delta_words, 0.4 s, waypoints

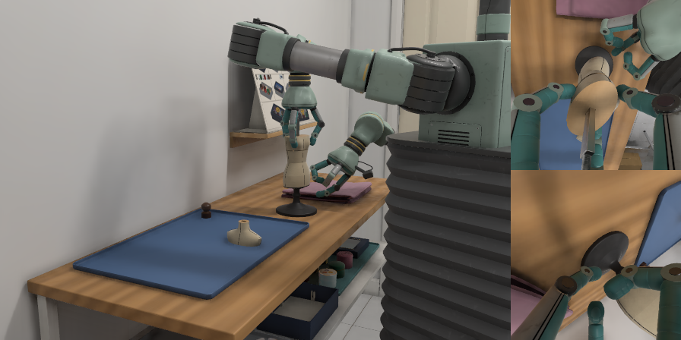R 182 338 1415, -61 77 -20, -73 -64 -24, 10, tips 0 0 147, 16 10 108, -17 10 108. L 118 186 1387, 0 100 1, 99 0 14, 57, tips 0 36 146, 32 -18 146, -32 -19 146. Base. Camera 1228, 0 19 98, 100 1 0

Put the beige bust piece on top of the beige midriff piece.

R right 0 open 1t500500499i499499500m500500500 L down 1 tipaway 0 open 5t500503500i503499500m498499500 B500500500
